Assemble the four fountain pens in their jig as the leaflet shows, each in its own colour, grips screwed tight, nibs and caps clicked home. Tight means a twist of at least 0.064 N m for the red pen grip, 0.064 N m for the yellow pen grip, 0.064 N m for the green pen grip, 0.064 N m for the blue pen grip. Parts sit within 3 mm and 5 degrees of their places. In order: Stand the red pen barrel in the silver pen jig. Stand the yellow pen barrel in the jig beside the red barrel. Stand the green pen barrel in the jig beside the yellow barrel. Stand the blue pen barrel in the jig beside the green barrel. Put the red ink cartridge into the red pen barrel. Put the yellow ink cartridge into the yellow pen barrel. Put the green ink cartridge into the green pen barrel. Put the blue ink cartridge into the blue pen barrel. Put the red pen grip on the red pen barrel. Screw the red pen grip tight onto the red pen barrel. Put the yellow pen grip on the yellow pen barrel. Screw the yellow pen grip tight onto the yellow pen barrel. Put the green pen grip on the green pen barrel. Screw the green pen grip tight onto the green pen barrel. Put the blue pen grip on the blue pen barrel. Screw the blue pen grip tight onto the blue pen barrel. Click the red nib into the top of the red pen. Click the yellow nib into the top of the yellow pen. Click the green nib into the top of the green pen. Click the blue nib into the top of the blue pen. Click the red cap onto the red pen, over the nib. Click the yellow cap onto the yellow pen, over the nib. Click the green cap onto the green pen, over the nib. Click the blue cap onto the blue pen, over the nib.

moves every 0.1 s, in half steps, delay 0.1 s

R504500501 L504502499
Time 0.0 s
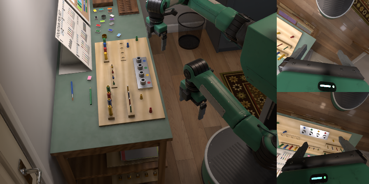C547 R514741553499600501552501414110e564717627 L544749454500600500551500414110e599707375

E501510
E504534
E507562
E509578
E508571
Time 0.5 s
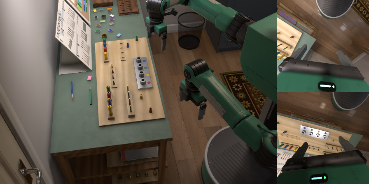C547 R514741553499600501552501414110e564717627 L544749454500600500551500414110e599707375

E505547
hold
hold
hold
hold
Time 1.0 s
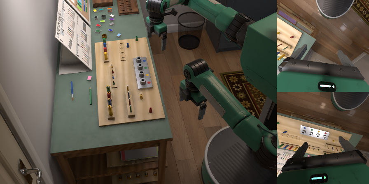C547 R514741553499600501552501414110e564717627 L544749454500600500551500414110e599707375

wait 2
B500498500
B502491500
L504500501 B505479500
B508466500
B510454500
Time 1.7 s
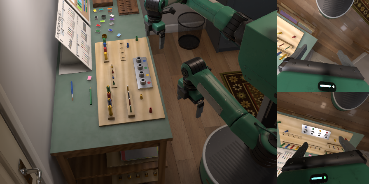C547 R510740557499600501552501414110e561717630 L541749458500600500551501414110e596707378

B511446499
B512443499
B512444499
B511448500
B509455500
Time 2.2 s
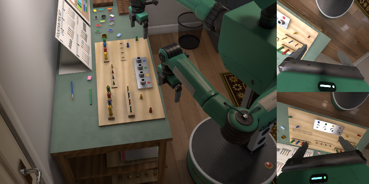C547 R492740579498600501551501414110e542717650 L522749479499600500551501414110e576707399

B508464500
B506477499
B503490499
hold
hold
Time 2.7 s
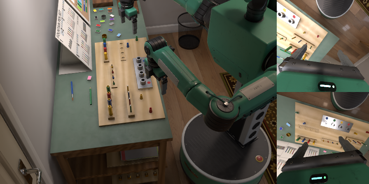C547 R481741589500600500551501414110e530717662 L511750490500600500551500414110e564708412

hold
hold
hold
hold
hold
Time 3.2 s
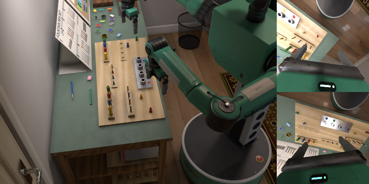C547 R481741589499600500551501414110e531717662 L511750490500600500551500414110e564708413

hold
hold
L503498495
L515498473500506500500
L528496444500514500500
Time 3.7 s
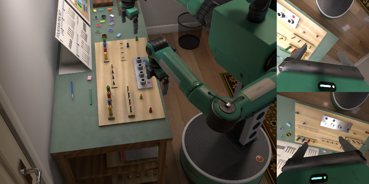C547 R481741589499600500551501414110e531717662 L512749489500600500551500414110e564708412

L537496419500516500500
L540496407500516500500
L541496403500518500500
L543494402500518500500
L543494402500516500500
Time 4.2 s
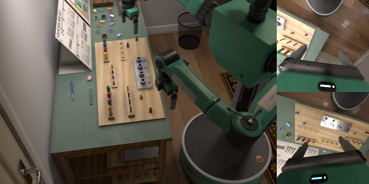C547 R481741588499600500551501414110e531717662 L521749466499600500537500407110e577709396

L541496405500516500500
L541496405499516498500
L543496402499516498500
L543496402500516500500
L541496405500516500500
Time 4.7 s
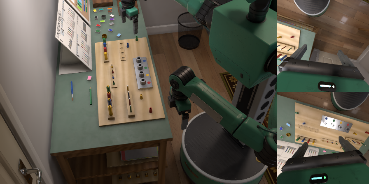C547 R481741589499600500551501414110e531717662 L531748441500600501522501403110e598712381

L534504422500516500500
L526510445500516500500
L515510471
L505502490498504501500
hold
